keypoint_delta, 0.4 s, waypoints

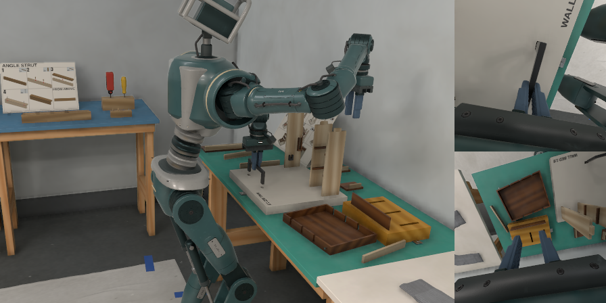R 401 351 1449, 0 100 0, -34 0 94, 33. L 136 653 1755, 0 100 0, -94 0 -34, 8. Base. Camera 744, 1 32 95, 100 -3 0

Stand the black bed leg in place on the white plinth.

L499507499508500503494500498 B500500500
